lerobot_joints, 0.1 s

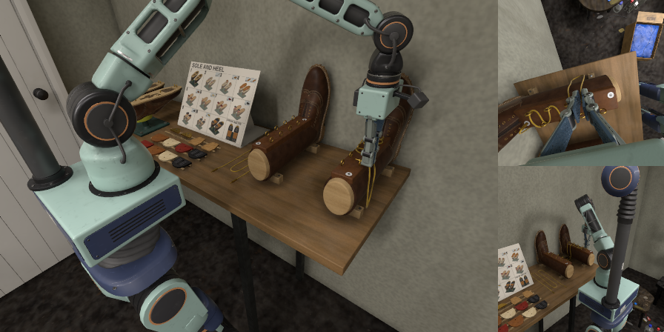R joints 13 48 -44 84 37 63 25, 466 -368 159, 1 0 -100, -100 -1 -1, 6. Torso joints 438. Base. Camera -147 -558 534, 60 59 -54, 66 -75 -8
{"j1.pos": 12.8, "j2.pos": 48.2, "j3.pos": -44.3, "j4.pos": 83.6, "j5.pos": 36.5, "j6.pos": 62.7, "j7.pos": 25.3, "grip.pos": 4, "t1.pos": 437.7, "forward.pos": 0.0, "left.pos": 0.0, "turn_left.pos": 0.0}

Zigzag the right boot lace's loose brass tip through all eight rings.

{"j1.pos": 10.2, "j2.pos": 47.3, "j3.pos": -45.5, "j4.pos": 85.6, "j5.pos": 35.6, "j6.pos": 59.9, "j7.pos": 26.4, "grip.pos": 0, "t1.pos": 437.7, "forward.pos": -0.1, "left.pos": 0.0, "turn_left.pos": 0.0}
